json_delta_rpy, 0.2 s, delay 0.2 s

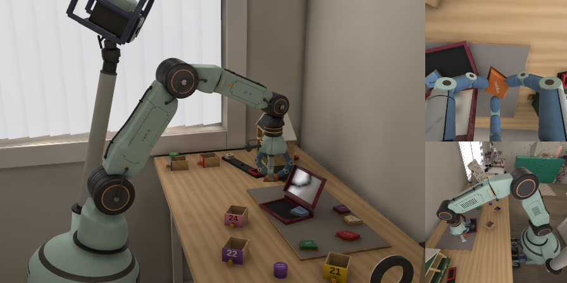R 511 94 838, 1 0 -100, 45 89 0, 36, tips 0 -23 132, 25 13 133, -24 11 133. Base. Camera -23 -1342 1467, 21 93 -31, 97 -23 -1

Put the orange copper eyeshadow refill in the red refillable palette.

{"arm": {"position": {"x": -3.5, "y": -36.1, "z": -9.7}, "rotation": {"roll": 0.0, "pitch": -0.1, "yaw": 13.5}, "grip": 0.15, "middle": {"middle_x": 0.6, "middle_y": 1.0, "middle_z": 0.0}}}
